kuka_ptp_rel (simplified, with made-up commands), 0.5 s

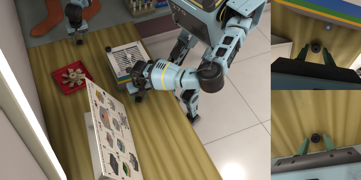R joints 97 63 -89 91 81 -75 -42, 501 -415 25, 0 -1 -100, 95 -32 0, 48. L joints 108 24 -104 91 83 -72 -40, 506 100 25, 0 -1 -100, -95 32 0, 48. Torso joints 422. Base. Camera 1068 720 1240, -39 -44 -81, -76 65 0

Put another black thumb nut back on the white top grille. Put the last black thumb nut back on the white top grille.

R: PTP_REL {A1 -0.67, A2 -0.34, A3 -0.12, A4 -0.56, A5 -0.28, A6 0.73, A7 -0.11}
L: PTP_REL {A1 -0.64, A2 -0.29, A3 -0.20, A4 -0.61, A5 -0.45, A6 0.46, A7 -0.13}
